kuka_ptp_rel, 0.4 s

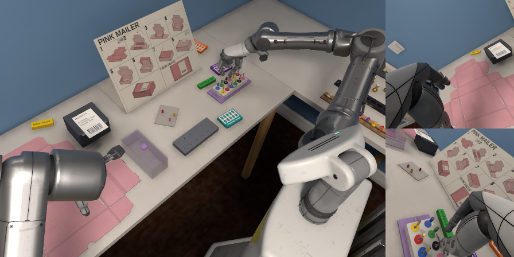R joints 49 109 -59 112 117 -35 -19, 541 -527 80, 6 3 -100, 87 48 7, 5, tips 16 35 134, 17 65 135, 7 47 75, -11 44 70. L joints 98 88 -55 109 -86 91 -134, 509 281 335, 0 0 -100, -100 0 0, 104, tips 9 10 133, 25 -112 135, 6 -113 135, -11 -113 131. Torso joints 519. Camera 143 417 977, 30 -54 -78, -82 -56 7

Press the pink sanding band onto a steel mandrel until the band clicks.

R: PTP_REL {A1 1.42, A2 -5.00, A3 2.17, A4 8.10, A5 -18.44, A6 -1.63, A7 21.40}
R: GRIP(5.5)
R: SET_index({index_x -0.9, index_y 0.3, index_z 0.1})
R: SET_middle({middle_x 0.0, middle_y 0.1, middle_z 1.6})
